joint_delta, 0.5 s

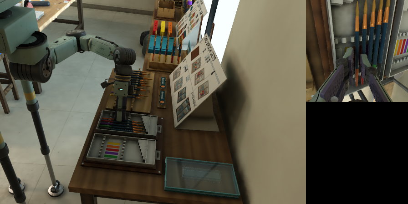R joints -88 81 83 136 -106 -81 -48, 542 12 835, 1 -44 -90, 0 -90 44, 12. Torso joints 619. Base. Camera 661 -756 1517, 1 79 -61, 99 6 10

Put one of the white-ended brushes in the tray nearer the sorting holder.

R498519454488455473502497 B500500500
